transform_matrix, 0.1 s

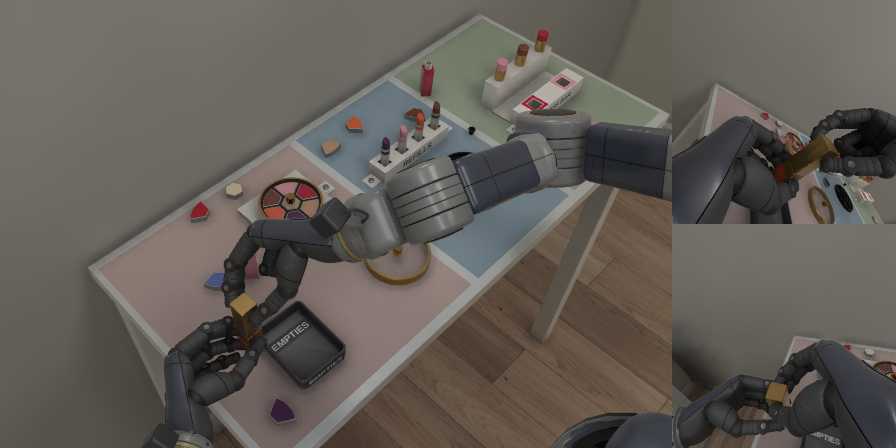R 476 186 954, 4 65 -76, 100 -7 0, 16, tips 14 31 125, 23 62 124, 7 62 125, -10 43 56, -22 42 51. L 476 195 898, -4 -99 -13, -100 3 6, 16, tips 15 -31 123, 21 -62 125, 4 -63 126, -12 -57 122, -28 -59 109. Base. Camera 139 414 1581, 42 -47 -78, -74 -67 -1
right matrix: 0.055 0.998 0.043 0.476 0.756 -0.069 0.651 0.186 0.652 -0.003 -0.758 0.954; gripper: 0.016; thumb: 0.014 0.031 0.125; index: 0.023 0.062 0.124; middle: 0.007 0.062 0.125; ring: -0.010 0.043 0.056; little: -0.022 0.042 0.051
left matrix: 0.051 -0.998 -0.040 0.476 -0.131 0.032 -0.991 0.195 0.990 0.056 -0.129 0.898; gripper: 0.016; thumb: 0.015 -0.031 0.123; index: 0.021 -0.062 0.125; middle: 0.004 -0.063 0.126; ring: -0.012 -0.057 0.122; little: -0.028 -0.059 0.109
base: 0.000 0.000 0.000

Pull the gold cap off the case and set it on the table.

right matrix: 0.053 0.998 0.043 0.476 0.756 -0.068 0.651 0.186 0.652 -0.002 -0.758 0.954; gripper: 0.001; thumb: 0.016 0.057 0.115; index: 0.022 0.052 0.121; middle: 0.005 0.047 0.118
left matrix: 0.053 -0.998 -0.041 0.474 -0.131 0.034 -0.991 0.194 0.990 0.058 -0.129 0.899; gripper: 0.001; thumb: 0.018 -0.057 0.113; index: 0.020 -0.047 0.120; middle: 0.005 -0.054 0.122; little: -0.028 -0.058 0.109
